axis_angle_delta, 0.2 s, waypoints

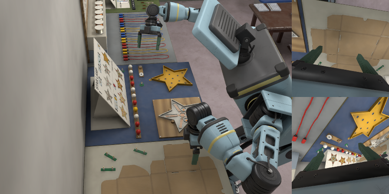R 534 -458 134, 10 54 -84, -88 44 18, 110. L 361 318 154, 0 0 -100, 0 100 0, 110. Base. Camera 569 1186 1222, -1 -74 -67, -100 0 1

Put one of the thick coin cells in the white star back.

right position: 1.4 0.5 -0.5; rotation: -0.53 -0.27 0.81 6.8
left position: 0.0 0.0 0.0
base: 0.0 0.0 0.0
